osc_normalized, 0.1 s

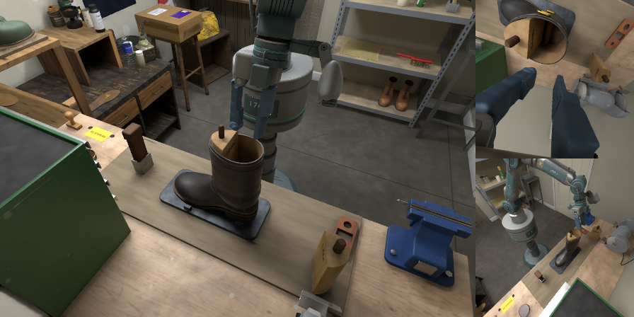R 673 114 1258, 32 -3 -95, 10 100 0, 33. Base. Camera 1098 219 1627, -66 -22 -72, -33 94 1

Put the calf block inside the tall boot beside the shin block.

[0.050, 0.131, -0.047, -0.004, -0.010, 0.076, 0.26, 0.000, 0.000, 0.000]
